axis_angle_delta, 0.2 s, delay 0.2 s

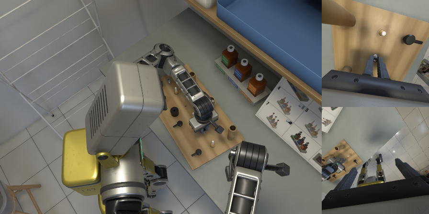R 379 -138 1209, 0 0 -100, 0 -100 0, 110. L 336 173 881, 0 0 -100, -93 -37 0, 12. Base. Camera 242 -325 2049, -6 48 -88, 98 -12 -13

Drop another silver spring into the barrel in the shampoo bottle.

right position: 0.0 0.0 0.0
left position: 1.1 0.6 2.1; rotation: -0.06 0.14 0.99 3.0; gripper: 0.0
